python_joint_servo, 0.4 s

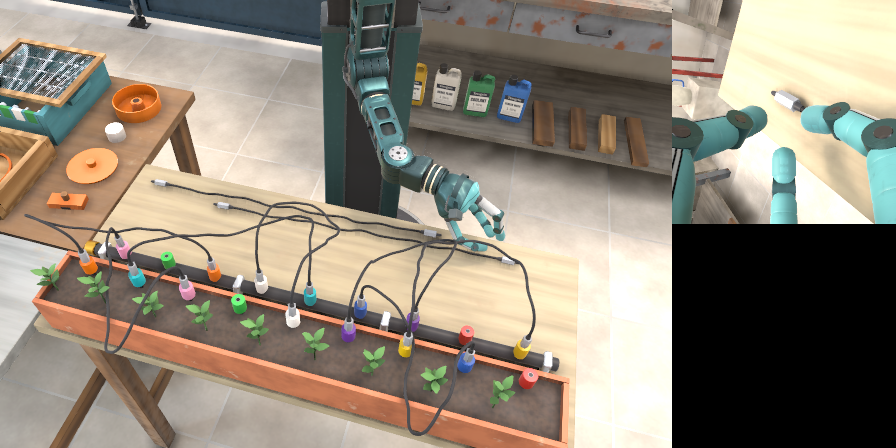R joints -13 -15 100 94 -46 84, 391 236 58, 39 65 -65, -33 -56 -76, 29, tips 0 -23 153, 20 11 153, -20 11 153. Torso joints 715. Base. Camera 1106 -78 982, -63 0 -78, 0 100 0
arm.servo_j([-0.226, -0.262, 1.747, 1.640, -0.811, 1.464])
arm.gripper.move(0.029)
arm.move_thumb(0.000, -0.023, 0.153)
arm.move_index(0.020, 0.011, 0.153)
arm.move_middle(-0.020, 0.011, 0.153)
torso.move(0.715)
base.move(0.000, 0.000, 0.000)

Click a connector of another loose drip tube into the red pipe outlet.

arm.servo_j([-0.335, -0.157, 1.526, 1.785, -0.729, 1.275])
arm.move_thumb(0.000, -0.022, 0.152)
arm.move_index(0.019, 0.012, 0.153)
arm.move_middle(-0.020, 0.012, 0.153)
